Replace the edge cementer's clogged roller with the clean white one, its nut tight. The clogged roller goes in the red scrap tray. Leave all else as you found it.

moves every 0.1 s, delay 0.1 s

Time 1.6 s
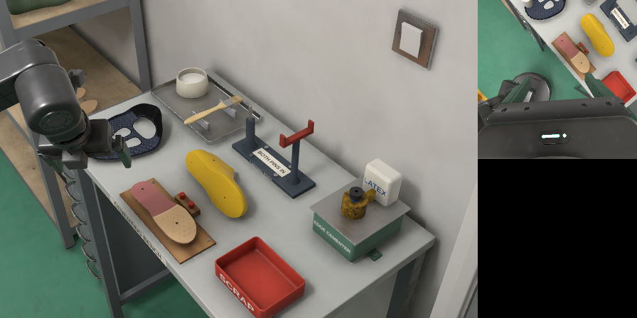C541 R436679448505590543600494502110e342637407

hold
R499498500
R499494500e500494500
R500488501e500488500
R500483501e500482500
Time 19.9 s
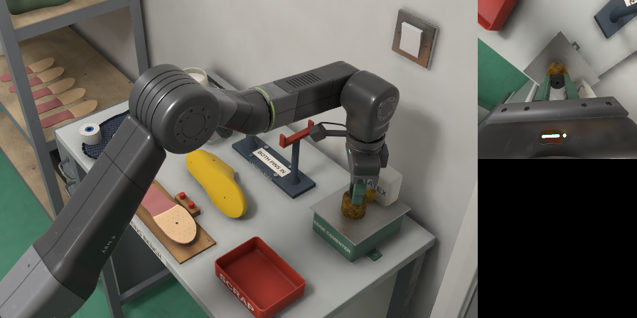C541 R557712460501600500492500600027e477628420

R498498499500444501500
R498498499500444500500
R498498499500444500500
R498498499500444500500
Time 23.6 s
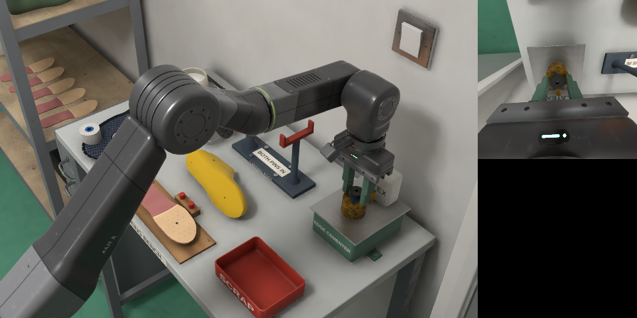C541 R557712460500600500445500584035e477628420

R499498499500555500500
R498499500500556500500
R498499500500556500500
R499499500500556500500
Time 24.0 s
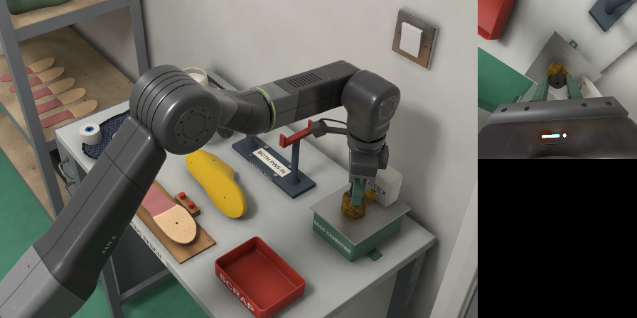C541 R557712460500600500525500597035e477628420

R499499499500556500500
R499499499500556500500
R498499499500556499500
R498499499500556499500
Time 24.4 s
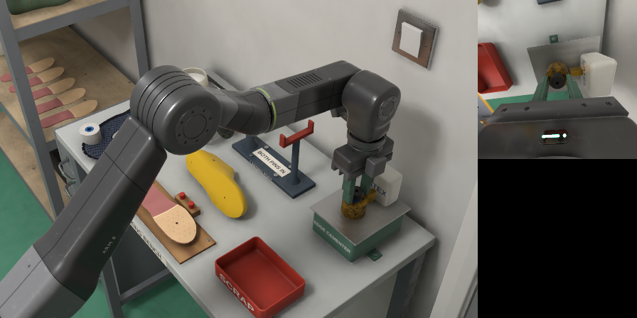C541 R557712460500600500589501547035e477629420

R498498500500556500500
R499498500500553500486
R499499499500538500500
R499499499500522500500
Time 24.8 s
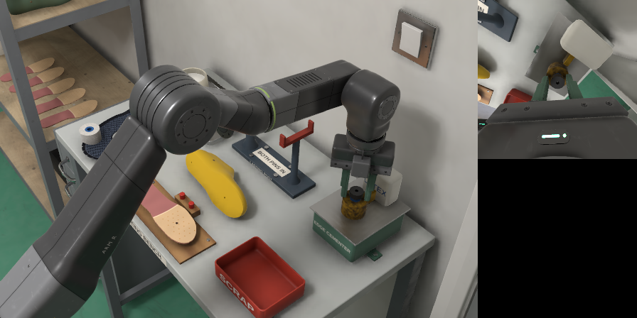C541 R557712460500600500594500467035e477628420

R499499499500510500500
hold
R499499499500500499493
R499499499500500499504
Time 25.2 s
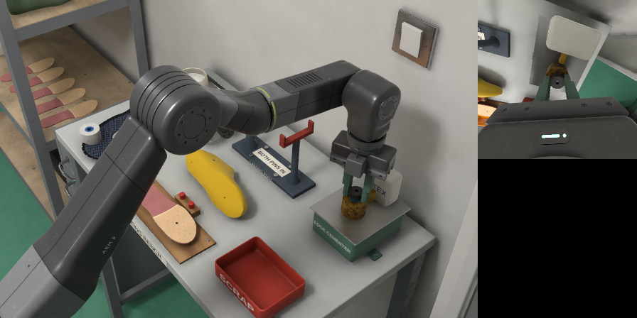C541 R557712460500600500586500448027e477629420

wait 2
R499499500500478500500
R499499500500455500500
R499499499500446500500
R499499499500445500500
